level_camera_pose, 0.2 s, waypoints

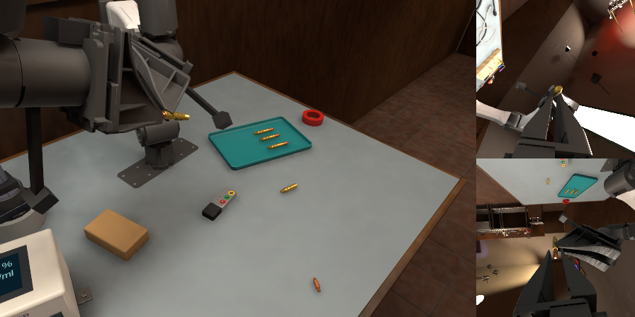R -94 222 355, 64 34 69, -76 13 64, 19. L -77 232 384, -2 -15 -99, 52 -85 11, 9. Camera 527, 3 62 78, 100 -5 0
R476556339564534569424513564019 L481558346498485401552415511009

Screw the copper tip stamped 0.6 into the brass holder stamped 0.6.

R477555338559536572423550539019 L481558346498485401552415511004
